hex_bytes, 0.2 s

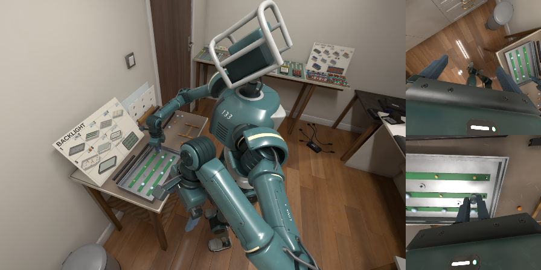R -212 808 709, 0 100 0, 13 0 99, 16. L -37 498 229, -20 97 -12, -50 0 86, 110. Base. Camera 884, 4 69 72, 100 -5 0

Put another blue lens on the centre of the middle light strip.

83055D80E800800800E15800800800800800800000800800800
